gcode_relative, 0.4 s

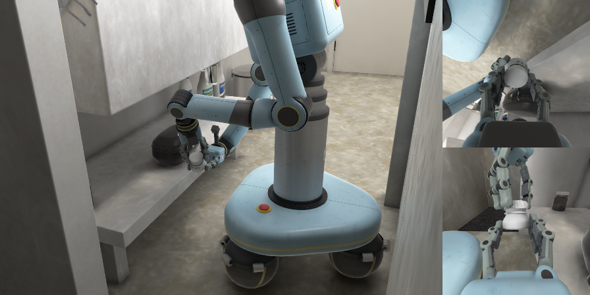R 313 104 50, 0 100 9, 100 0 6, 50. L 312 121 88, 6 -41 -91, 77 60 -22, 45. Camera -270 1203 657, 38 -83 -40, -91 -40 -3

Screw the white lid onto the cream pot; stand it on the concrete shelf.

T1 G91 G1 X0.0 Y0.0 Z0.0 A0.0 B0.0 C0.0 S39.8
T2 G91 G1 X0.4 Y0.0 Z-0.5 A9.1 B-15.6 C-42.4 S32.2
